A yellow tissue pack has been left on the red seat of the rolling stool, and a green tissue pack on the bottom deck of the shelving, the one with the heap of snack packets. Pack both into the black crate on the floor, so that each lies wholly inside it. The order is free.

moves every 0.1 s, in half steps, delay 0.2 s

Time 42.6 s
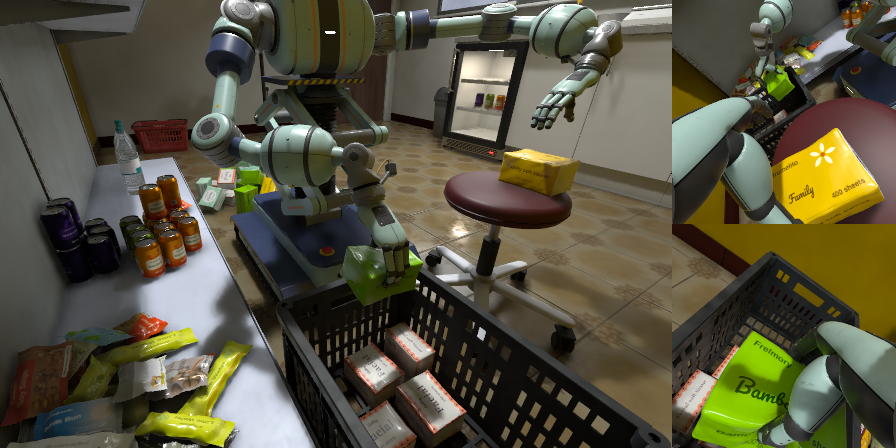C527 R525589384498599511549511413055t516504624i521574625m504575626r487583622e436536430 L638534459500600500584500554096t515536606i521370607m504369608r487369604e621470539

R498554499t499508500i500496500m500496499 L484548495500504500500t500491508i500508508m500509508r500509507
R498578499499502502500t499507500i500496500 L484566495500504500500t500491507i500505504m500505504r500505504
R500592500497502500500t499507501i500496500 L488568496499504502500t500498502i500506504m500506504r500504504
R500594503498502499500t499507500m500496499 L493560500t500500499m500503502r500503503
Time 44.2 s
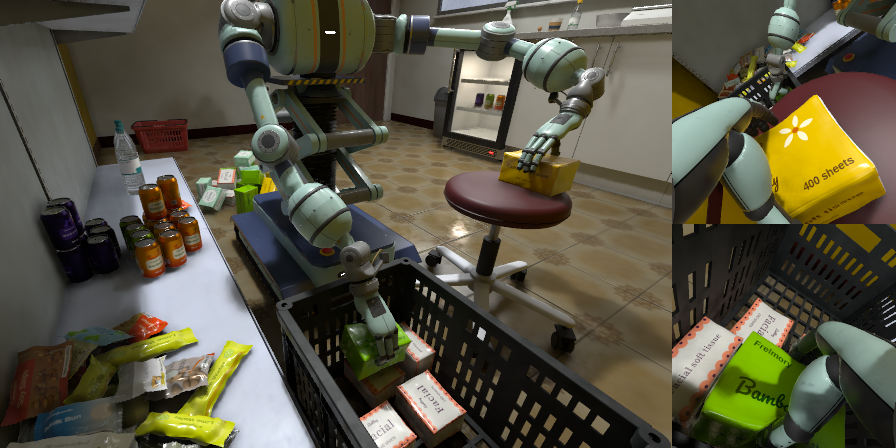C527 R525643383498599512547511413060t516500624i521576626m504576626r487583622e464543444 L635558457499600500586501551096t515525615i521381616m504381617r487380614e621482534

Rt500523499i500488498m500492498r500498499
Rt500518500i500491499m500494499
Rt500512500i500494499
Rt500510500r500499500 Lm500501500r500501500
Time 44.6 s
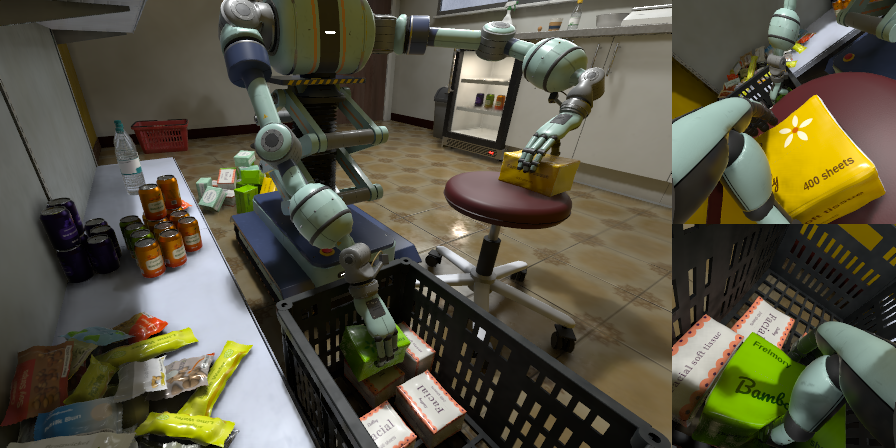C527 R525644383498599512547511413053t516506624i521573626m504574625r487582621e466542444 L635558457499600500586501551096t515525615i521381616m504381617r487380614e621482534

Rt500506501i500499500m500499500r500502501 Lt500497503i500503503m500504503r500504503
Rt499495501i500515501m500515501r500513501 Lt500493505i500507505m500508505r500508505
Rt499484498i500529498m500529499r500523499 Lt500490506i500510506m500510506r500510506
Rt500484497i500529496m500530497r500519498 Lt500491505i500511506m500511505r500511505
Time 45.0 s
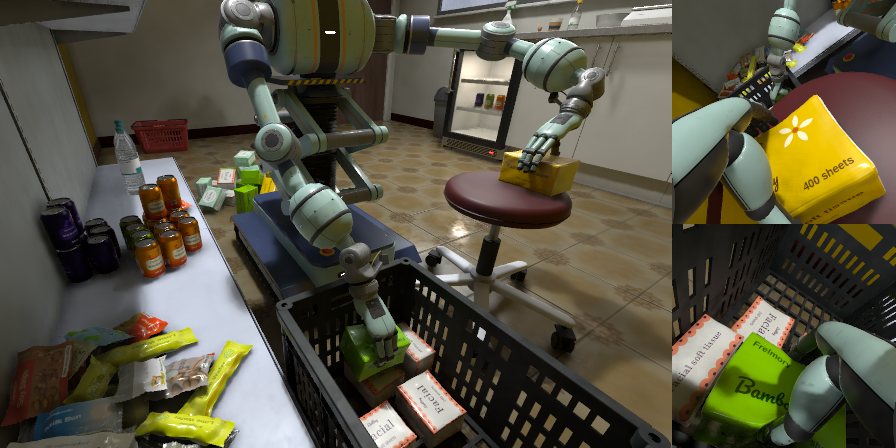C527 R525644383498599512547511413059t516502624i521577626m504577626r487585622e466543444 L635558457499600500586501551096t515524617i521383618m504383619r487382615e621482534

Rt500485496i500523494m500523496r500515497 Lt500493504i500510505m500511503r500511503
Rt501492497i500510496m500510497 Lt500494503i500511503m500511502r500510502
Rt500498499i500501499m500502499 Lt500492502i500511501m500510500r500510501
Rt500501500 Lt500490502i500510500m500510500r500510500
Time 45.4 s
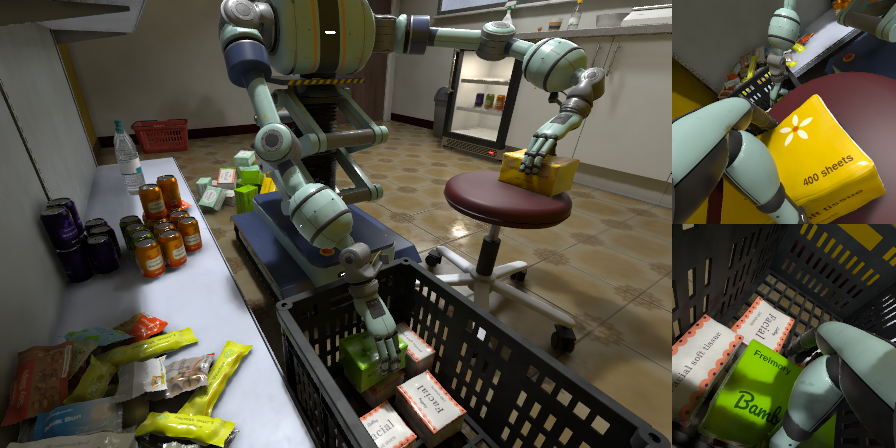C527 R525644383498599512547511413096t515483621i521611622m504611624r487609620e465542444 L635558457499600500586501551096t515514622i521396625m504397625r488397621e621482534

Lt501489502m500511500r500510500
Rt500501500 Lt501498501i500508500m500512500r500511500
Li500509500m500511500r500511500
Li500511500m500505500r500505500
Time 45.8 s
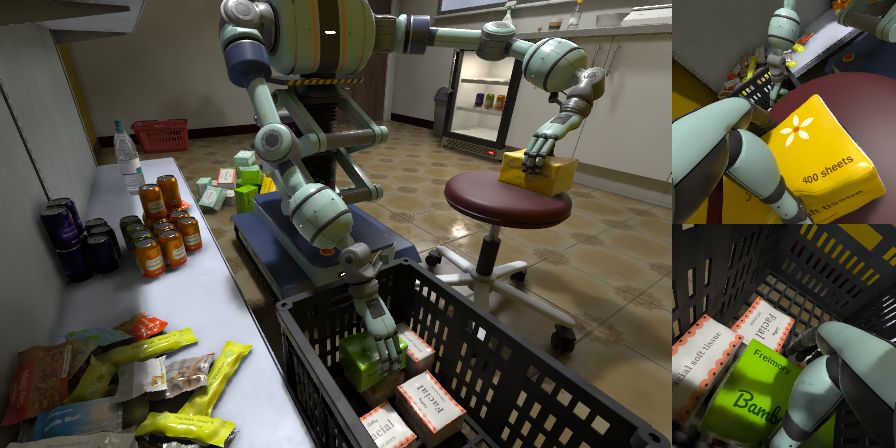C527 R525644383498599512547511413096t515483621i521610622m504611623r487611619e466542444 L635558457499600500586500551086t515508624i521407625m504408625r488408622e621482534

Li500504500m500505500r500505500
Lt499500500i500505500m500505500
Lt499495502i500502500m500502500r500505500
Lt500486504i500507500m500503499
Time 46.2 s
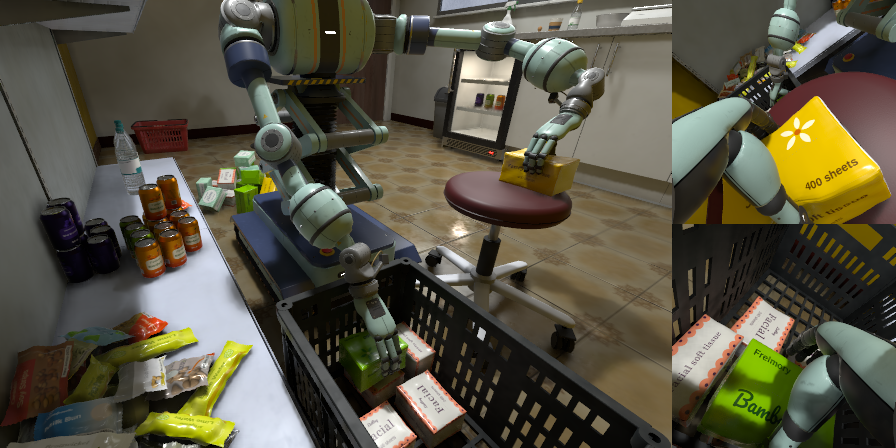C527 R525644383498599512547511413096t515484621i521610622m504611623r487611619e465543444 L635558457499600500586501551085t516514622i521414625m504414626r487414622e621482534

Lt500477506i500511500m500506499r500504500
Lt500478505i500511499r500505500
Lt499480503i500511498m500508499r500507500
Lt499482503i500510499r500507500e494524485
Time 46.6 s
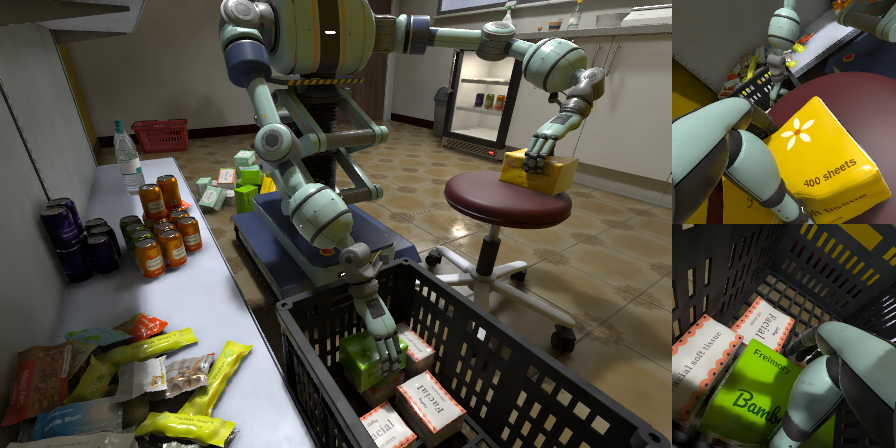C527 R525644383498599512547511413096t515484621i521610622m504611623r487611619e465543444 L635558457499600500586501551074t516507625i520419626m504417625r487416622e621482534

L496498502t499484502i500509499m500507499r500507499e494536488
Lt499484501i500509499r500506499e494538488
Lr501503499e492536487
Lm501506499r501503500e492534484
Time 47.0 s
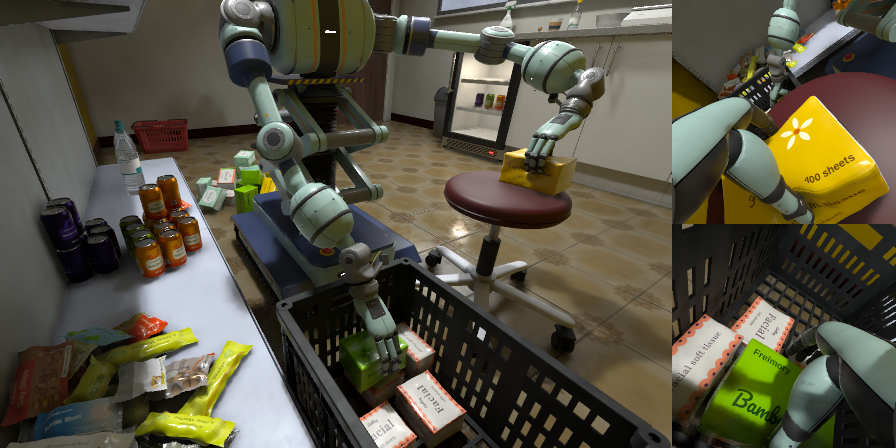C527 R525644383498599512547511413096t515484621i521610622m504611623r487611619e467542444 L635558457499600500586500551065t517501626i520423625m503419625r487419622e621485535

Lt499485501i500508499m501507499e491532486
L498498503e491532486
Le490534483
Lt499485500e489534482
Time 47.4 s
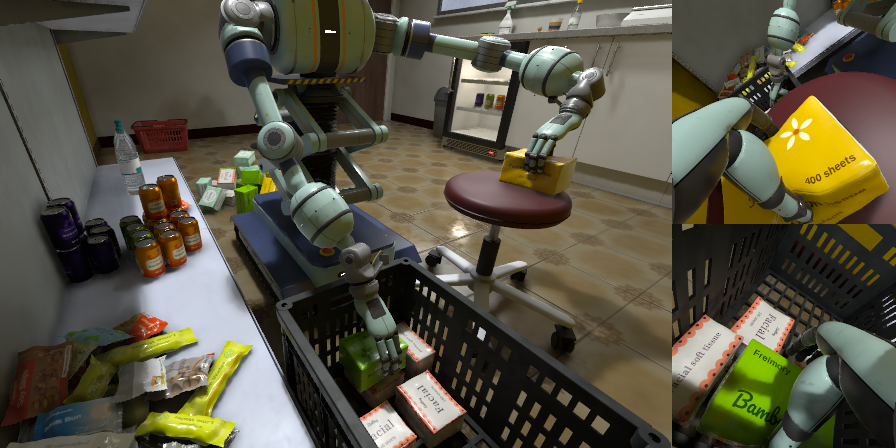C527 R525644383498599512547511413096t515484621i521610622m504611623r487611619e467542444 L635558457500600500586500551061t517499626i520425625m504421625r488420622e620491536

Li500507499m500506499e488534479
Le488532479
Lt499485500i500508499m500507499e488528479
R496482505 L496490502500498500500i500509499e490522480
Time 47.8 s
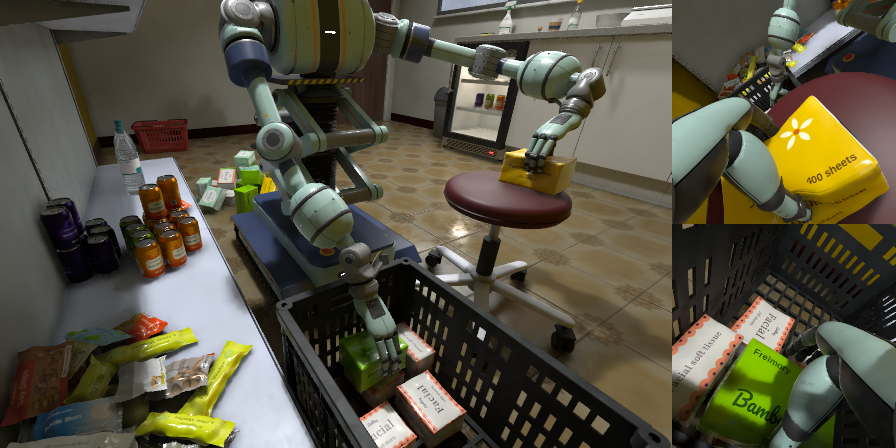C527 R525644383498599512547511413096t515484621i521610622m504611623r487611619e466542444 L635558457500600500586500551059t516498626i520426625m504422625r488420622e619497537

R498470503 L496478502500496500500t499485500m500507499e494512485
R496464502498500499500e468502486 L496470502500496500500t499484500i500509499m501508499r500503499
R495458504 L494464498499494502500
R497440500500502500500 L480454487499486502500t500484500
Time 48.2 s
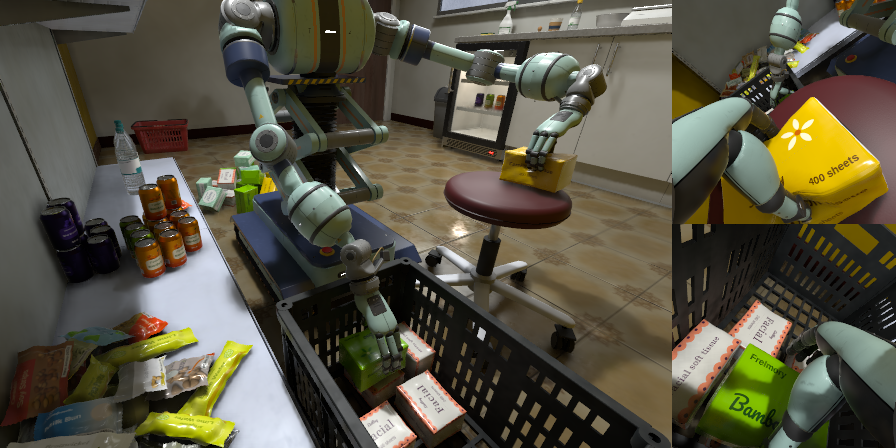C527 R525640383498599511547511413096t515484621i521610622m504611623r487611619e463543443 L635555457500600500585500552057t516497625i520427625m503423625r488420622e618500538

R499424502500502500500 L466446479499478504500i500509498m500508498
R500408500 L445458466499472504500t500483499
R499400502 L426480452498466506500
R499394502e469478472 L413496442500464507500t500484500
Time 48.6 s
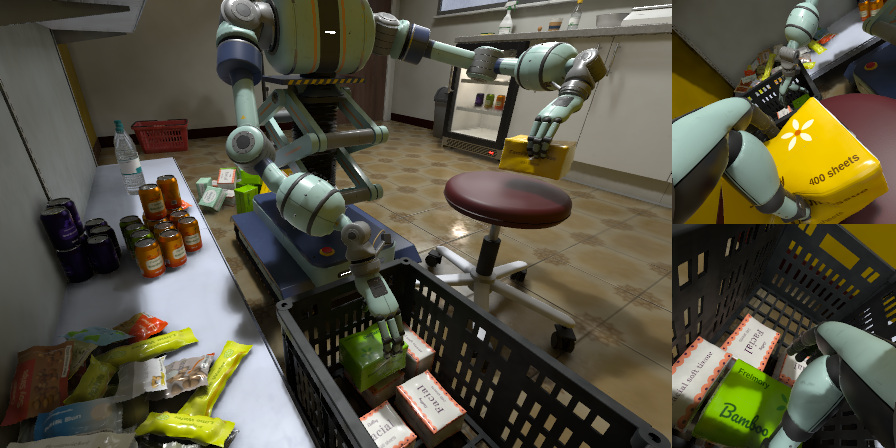C527 R525627383498599511547510412096t515484621i521610622m504611623r487611619e450543439 L629546454497600500578502563055t516496625i520429625m504425626r488421621e619498541

R499394502e476474469 L410500440500464507500t499486500m500508499
R492394501e476474472 L409502441497464508500t499491500i500506500m500507499r500501500
R479396502500500500500e469474474 L410502443497464508500t499494500i501504500m501506499
R456408502 L409500441498462506500t499495500i501504500m501505499
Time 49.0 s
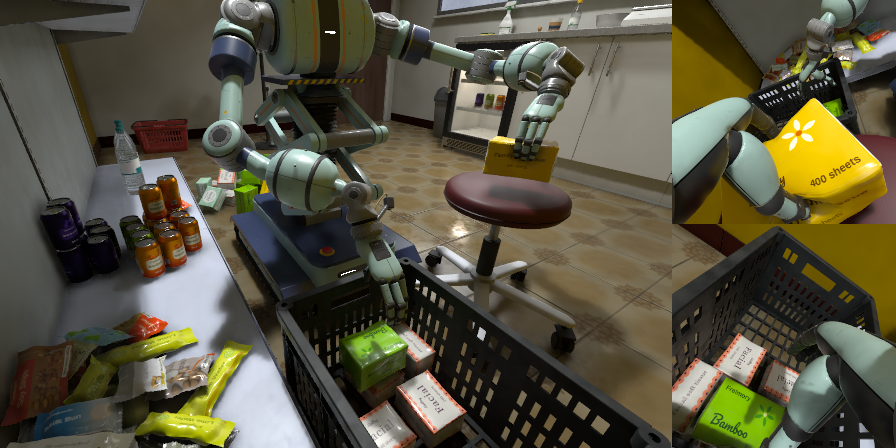C527 R525605383498599511547510412096t515484621i521610622m504611623r487611619e440540434 L611545441493600498559506581054t516496625i520429625m503426626r488421621e619500541

R433424500 L410500440500462507500t499495501i500504500r499500500
R413446502 L410502440498464509500t499494501i500503500e483512442
R402464504e418486509 L409502441497464508500i500504499m500505499
R398476503e415484514 L409502441498462506500t500488501i500506499r500501500
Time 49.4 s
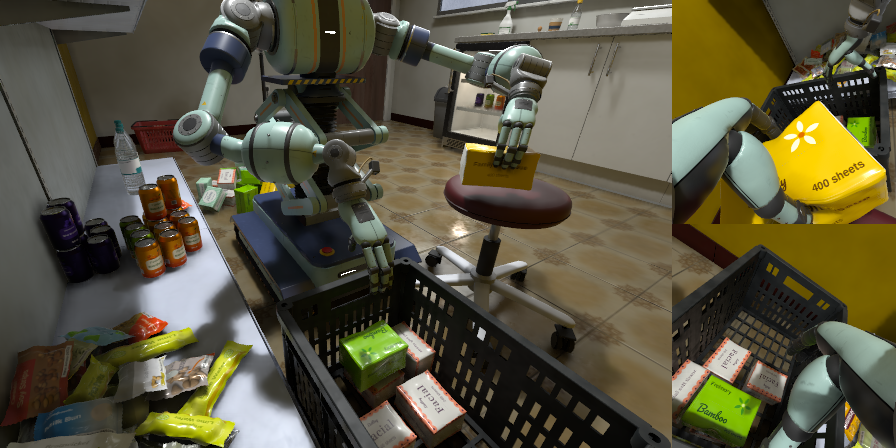C527 R514586384498599510547510412096t515484621i521610622m504611623r487611619e427534429 L591546427488599495534509594062t516503624i521427626m504426626r488420622e617502535

R395480503 L409504441500462507500t500483501i500508498m500507498
R396480502 L410516443500464507500t500481501i500509498r500502500
R398480503 L412528447498466506500t500484501i500508498
R412482504 L418542449499470504500t499488501i500506499
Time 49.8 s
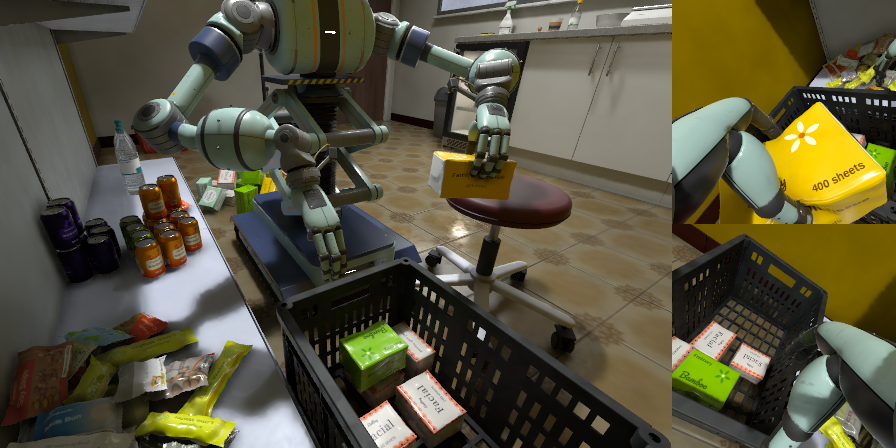C527 R492581385498599510547510412096t515484621i521610622m504611623r487611619e406529432 L572548414485598491506510599059t516501624i521428625m503426626r488420622e612505522

R430486503 L423556452499472504500t499491501i500504500m501505499
R458492503 L430568457499476504500t499493501i500503500
R482496501 L435576464498478503500m500504499
L438582466499480502500t499490501m500505499e427544458
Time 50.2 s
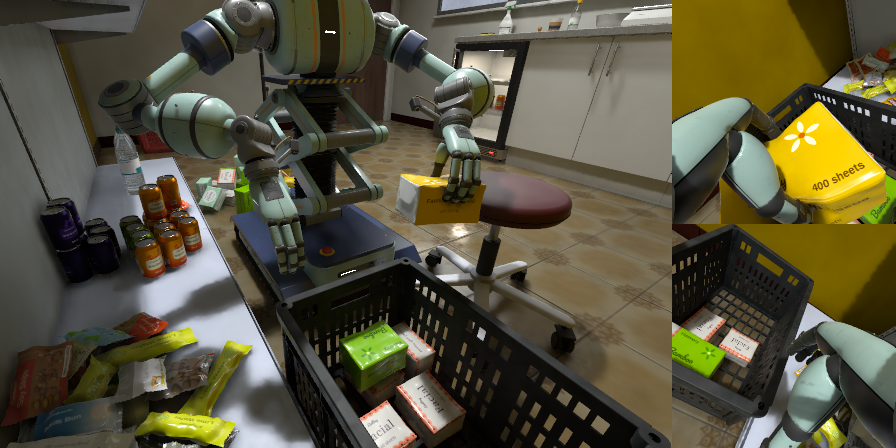C527 R474578386498599511547510412096t515484621i521610622m504611623r487611619e389520436 L554558402483598487484511598060t516502624i521428626m504426626r488421622e600515507

L441584466500482503500t500485501i500507499m500506499e425534456
L447574468500482503500t500483501i500508498m500507498r500502500e424534461
L452566474499484502500e427532468
L469542484499490502500t500487501i500506499m500505499
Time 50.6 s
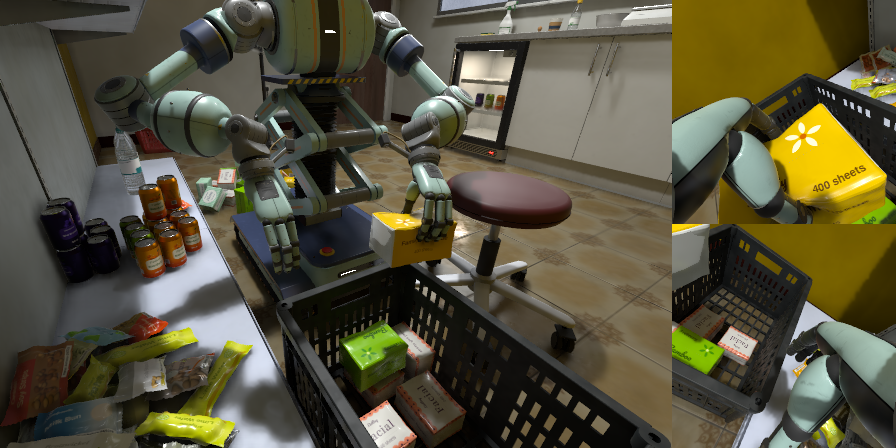C527 R473577386498599511547511412096t515484621i521610622m504611623r487611619e387518437 L541576394483597484470510595060t516502624i521428626m504426626r488421622e585525498

L488516496t499489501i500504500
Lt499491501i500503500
Lt499492501m500504499
Li500504499
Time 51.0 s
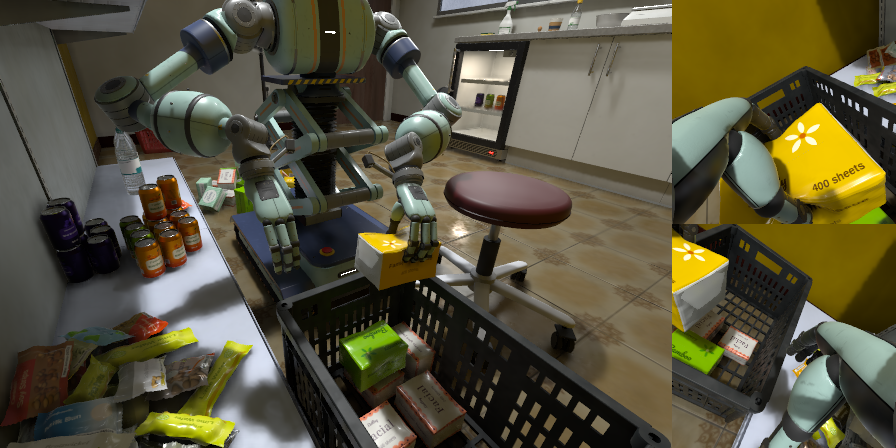C527 R473577386498599511547511412096t515484621i521610622m504611623r487611619e387518437 L535583391483597483464510593059t516501624i521428626m504426626r488422622e575530494

hold
Lt500487501i500506499m501505499
L502496501t500484500i500508498m501506498
Lt500483500
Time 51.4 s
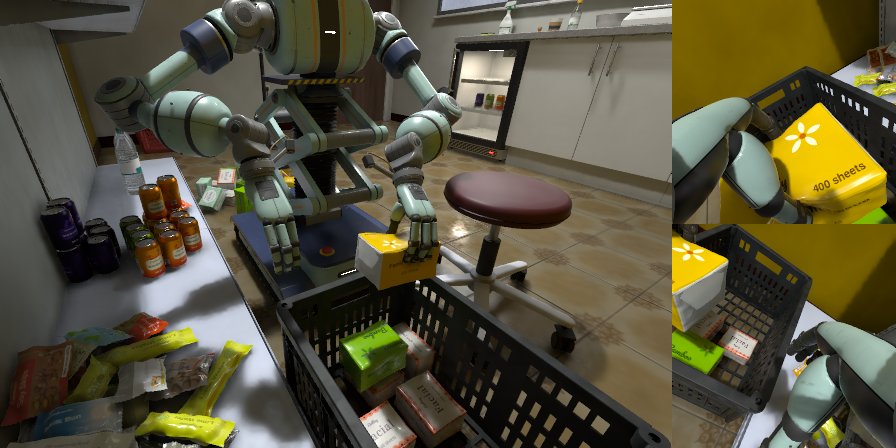C527 R473577386498599511547511412096t515484621i521610622m504611623r487611619e387518437 L535583391483597483464510593061t516503624i521427626m504426626r488422622e575530495

L502496501t500486501
Lt499490501i500505499
Lt499492501i500504500m500505499
Lt499492501i500503500
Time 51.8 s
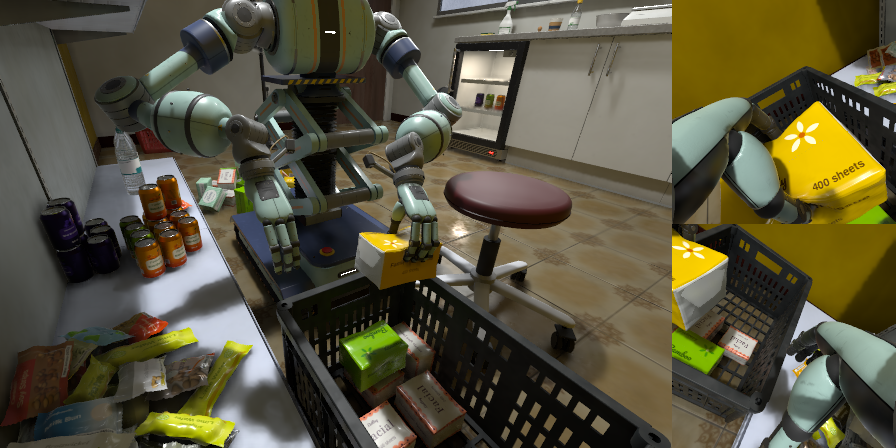C527 R473577386498599511547511412096t515484621i521610622m504611623r487611619e387518437 L536583391483597483464510593057t516500624i521429625m504427626r488422622e575530495

Lt500492501
Lm500504499
Lt500490501m500505499
Lt500488501i500506499
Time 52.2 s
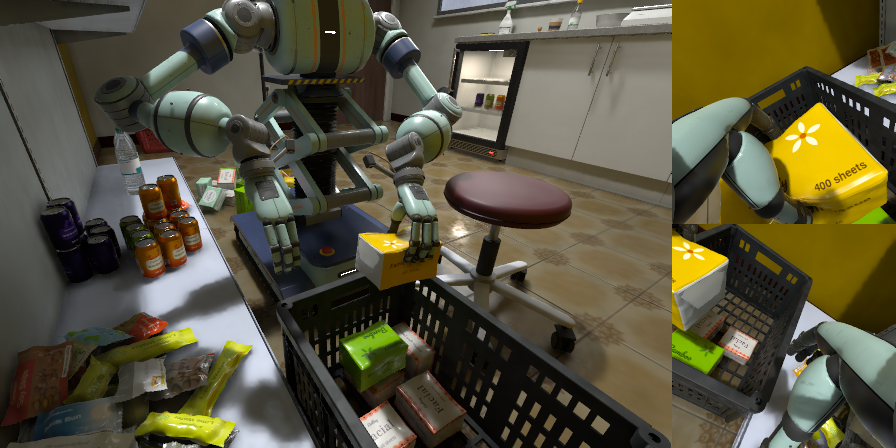C527 R473577386498599511547511412096t515484621i521610622m504611623r487611619e387518437 L536583391483597483464510593061t515503624i521428626m504427626r488422622e575530495

Lt500487501
hold
Lt500488501
L499498502t500490501i500505499
L493518500505496504500t499491501i500504499
L485544496510490507500
L481572496511488508500
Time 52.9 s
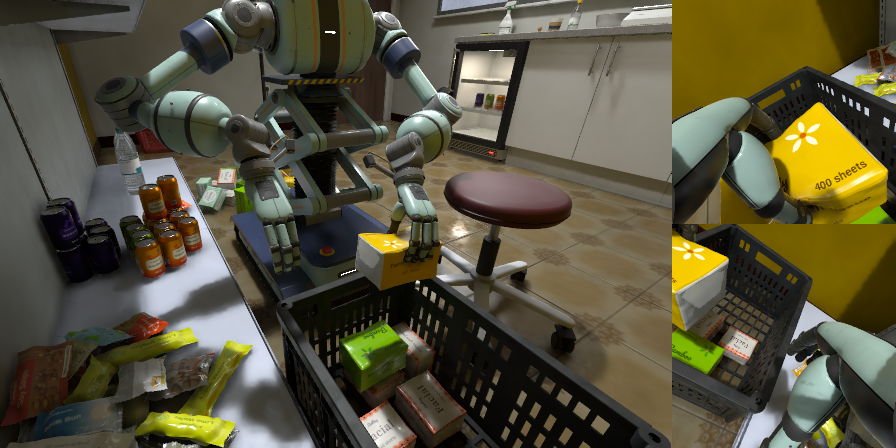C527 R473577386498599511547511412096t515484621i521610622m504611623r487611619e387518437 L536583391483597483464510593060t516502624i521428626m504426626r488422622e575530495

L482590497511488508500t500488501i500506499
L488596499t500486501m500506499e434510478
L493592502e445496474
L499572504t500487501e454490475
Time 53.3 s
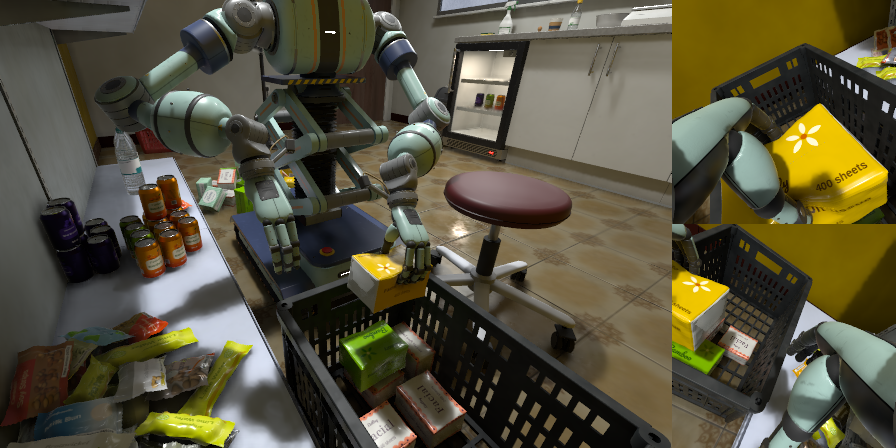C527 R473577386498599511547511412096t515484621i521610622m504611623r487611619e387518437 L532598389478597489457501590060t515503624i521428626m504426626r488422622e565533492

L502548504t500489501m500505499e457496480
L501532506500500500500t500491501i500504500
L500526507t500492501m500504499
L498522506
